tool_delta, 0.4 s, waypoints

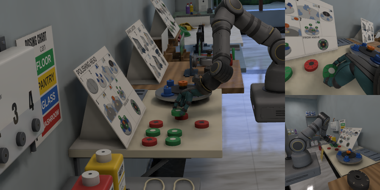R 98 536 1640, -50 83 -25, -44 0 90, 24, tips 13 19 104, 12 73 107, 5 37 55. Base. Camera 581, -2 27 96, 100 6 0

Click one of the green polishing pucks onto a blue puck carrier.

R485593445488500517485t504533486i503466494m500501498 B500500500
